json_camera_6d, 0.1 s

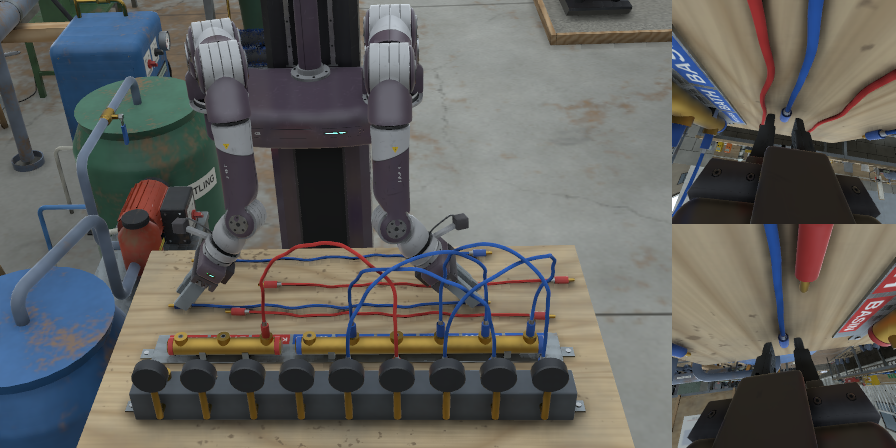R -295 141 1680, -58 68 45, 4 57 -82, 29. L 260 132 1638, 71 60 36, 6 -56 83, 26. Base. Camera 1084, -5 -82 -57
{"right": {"position": [-0.295, 0.141, 1.680], "rotation": [0.815, 0.459, 0.354, 0.035, 0.570, -0.821], "gripper": 0.029}, "left": {"position": [0.260, 0.132, 1.638], "rotation": [-0.699, 0.569, 0.433, 0.056, -0.561, 0.826], "gripper": 0.026}, "base": [0.000, 0.000, 0.000]}

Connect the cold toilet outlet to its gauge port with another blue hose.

{"right": {"position": [-0.295, 0.149, 1.685], "rotation": [0.814, 0.460, 0.354, 0.041, 0.562, -0.826], "gripper": 0.029}, "left": {"position": [0.260, 0.140, 1.644], "rotation": [-0.700, 0.569, 0.432, 0.057, -0.558, 0.828], "gripper": 0.026}, "base": [0.000, 0.000, 0.000]}
